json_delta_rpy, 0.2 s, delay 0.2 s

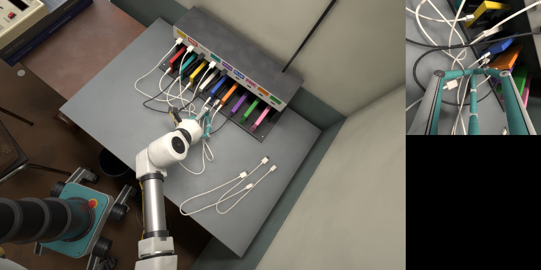R 528 -425 17, 72 -17 -67, 12 -92 37, 1, tips 0 -7 198, 5 3 197, -7 4 198. Base. Camera 180 -464 841, 32 3 -95, 33 -94 8

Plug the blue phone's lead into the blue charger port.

{}
